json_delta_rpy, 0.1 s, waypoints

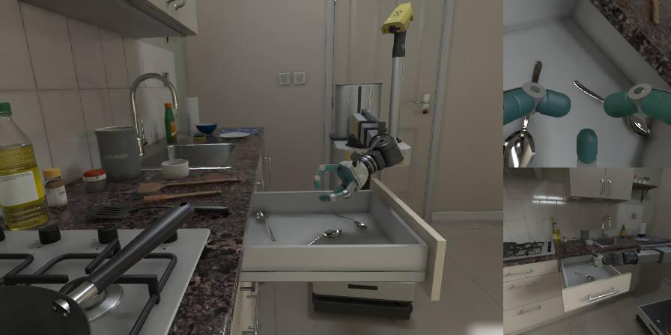R 855 -228 895, 45 -80 -39, -86 -51 7, 31, tips 0 -23 132, 20 12 132, -20 12 133. Camera 1710 -253 1198, -95 -19 -25, -18 98 -4

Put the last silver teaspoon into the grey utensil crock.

{"arm": {"position": {"x": -39.3, "y": -7.3, "z": -10.0}, "rotation": {"roll": -0.7, "pitch": 4.5, "yaw": -13.0}, "thumb": {"thumb_x": 0.0, "thumb_y": -0.5, "thumb_z": -0.3}, "index": {"index_x": 0.0, "index_y": 0.2, "index_z": -0.1}, "middle": {"middle_x": 0.3, "middle_y": -0.2, "middle_z": 0.0}}}
